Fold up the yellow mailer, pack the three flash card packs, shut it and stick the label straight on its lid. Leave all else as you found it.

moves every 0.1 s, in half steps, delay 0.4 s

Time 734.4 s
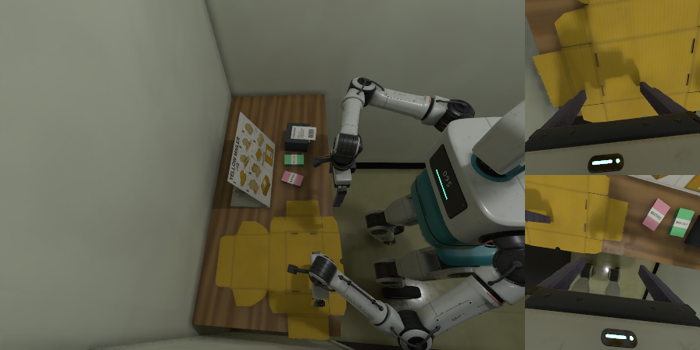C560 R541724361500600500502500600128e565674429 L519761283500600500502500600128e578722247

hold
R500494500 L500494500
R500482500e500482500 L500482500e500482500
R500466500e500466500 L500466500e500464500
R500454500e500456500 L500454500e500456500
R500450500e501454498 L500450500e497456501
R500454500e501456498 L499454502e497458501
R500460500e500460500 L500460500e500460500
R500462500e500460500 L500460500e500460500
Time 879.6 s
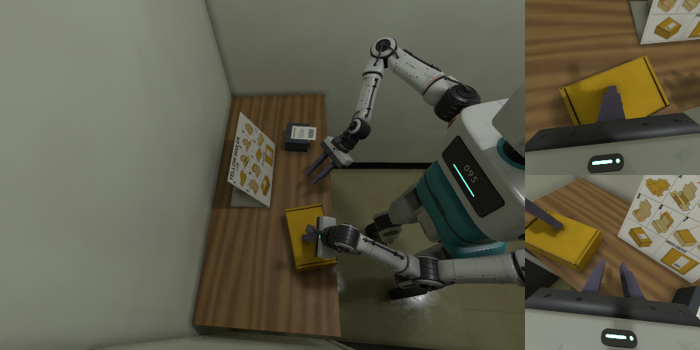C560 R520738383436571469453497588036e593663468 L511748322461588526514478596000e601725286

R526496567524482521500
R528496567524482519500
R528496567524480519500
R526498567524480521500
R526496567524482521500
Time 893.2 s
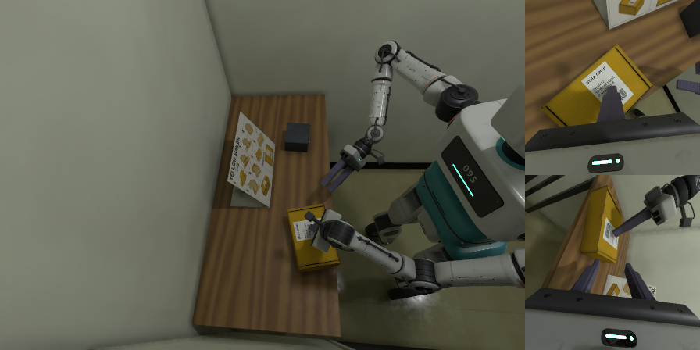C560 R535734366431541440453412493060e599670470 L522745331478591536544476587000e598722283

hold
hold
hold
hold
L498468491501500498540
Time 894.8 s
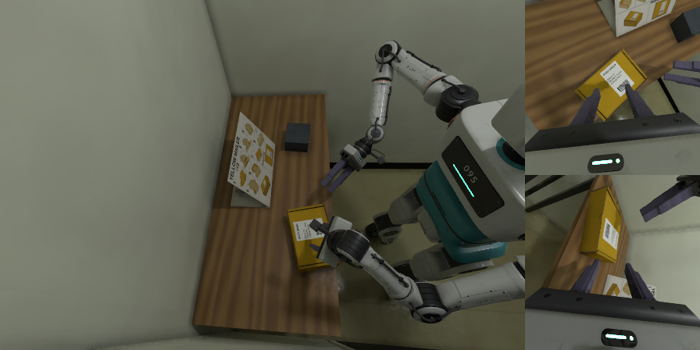C560 R535734366431541440453412493060e599670470 L520723316478591536543476587059e587708264

hold
hold
hold
hold
hold
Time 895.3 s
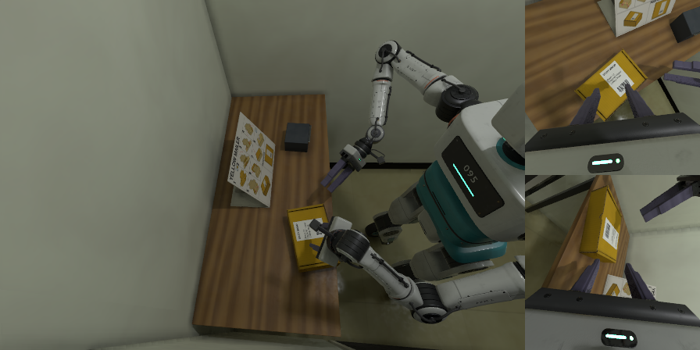C560 R535734366431541440453412493060e599670470 L520723316478591536543476587059e587708264

hold
hold
hold
hold
hold
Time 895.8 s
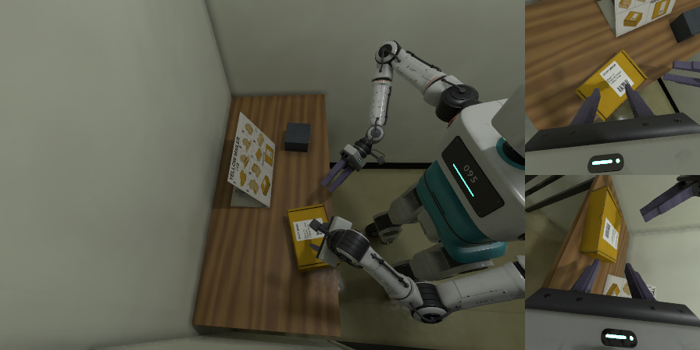C560 R535734366431541440453412493060e599670470 L520723316478591536543476587059e587708264

done
